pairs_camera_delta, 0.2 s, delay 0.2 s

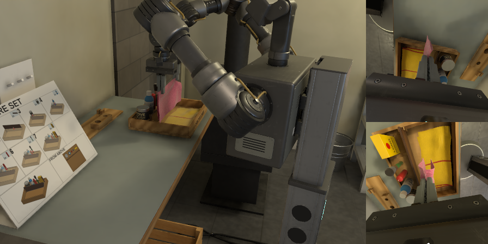R -31 -194 1542, -3 92 40, 96 14 -24, 2. L -84 -122 1375, -3 92 39, -96 -14 24, 2. Base. Camera 638, 3 -92 -40

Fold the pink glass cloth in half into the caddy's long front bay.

R: position x=+22 y=-27 z=+63 rotation rx=+0.3 ry=+0.1 rz=+0.0 grip=-2 | L: position x=+21 y=-26 z=+64 rotation rx=+0.2 ry=-0.1 rz=+0.1 grip=-2 | base forward=+0 left=+0 turn_left=+0.0
